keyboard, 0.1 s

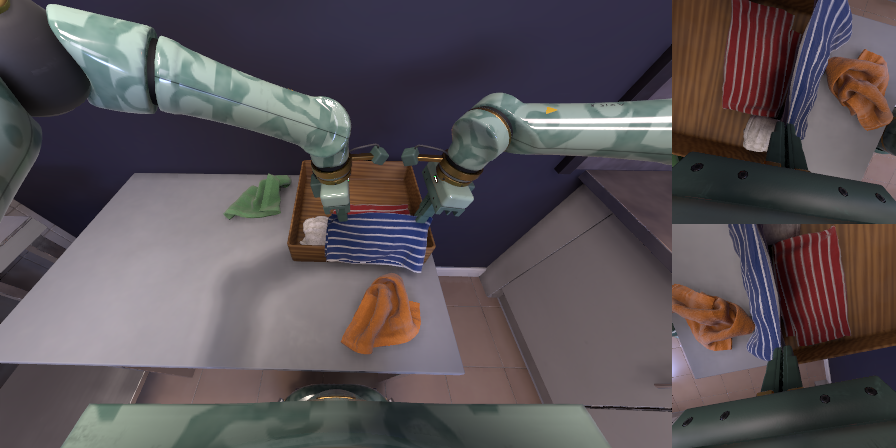R 189 379 318, -16 99 3, 0 -3 100, 2. L 15 379 323, 15 99 4, -1 4 -100, 2. Base. Head 0 52. Camera 1337, 0 79 61, 100 0 0

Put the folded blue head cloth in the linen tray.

R> d1 f5 w8 x1 L> f5 w8 x1
